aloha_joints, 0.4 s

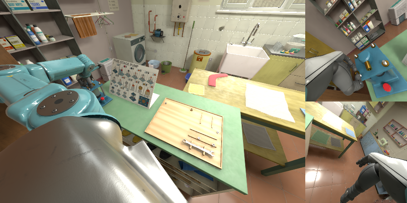R joints 94 102 -82 129 -110 70 -135, 371 -450 1142, 0 0 -100, 97 -24 0, 96, tips 15 -12 123, 21 106 124, 4 106 125. L joints 95 121 -104 88 52 -80 99, 78 779 1033, 1 0 -100, 56 -83 1, 5, tips 18 -32 107, 18 -60 108, 6 -44 63. Torso joints 399. Base. Head 53 45. Camera 89 65 1458, 43 57 -70, 80 -60 0
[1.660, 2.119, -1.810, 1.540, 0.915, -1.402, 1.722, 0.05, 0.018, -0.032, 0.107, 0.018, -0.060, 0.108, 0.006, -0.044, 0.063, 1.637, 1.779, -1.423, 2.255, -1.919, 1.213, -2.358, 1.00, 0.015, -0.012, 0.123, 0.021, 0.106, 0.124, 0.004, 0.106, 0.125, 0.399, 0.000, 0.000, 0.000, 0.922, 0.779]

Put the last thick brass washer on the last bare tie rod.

[1.664, 2.113, -1.841, 1.532, 0.913, -1.380, 1.738, 0.00, 0.018, -0.037, 0.104, 0.019, -0.054, 0.106, 0.006, -0.045, 0.062, 1.637, 1.779, -1.423, 2.255, -1.919, 1.213, -2.358, 1.00, 0.015, -0.012, 0.123, 0.021, 0.106, 0.124, 0.004, 0.106, 0.125, 0.399, 0.000, 0.000, 0.000, 0.922, 0.779]
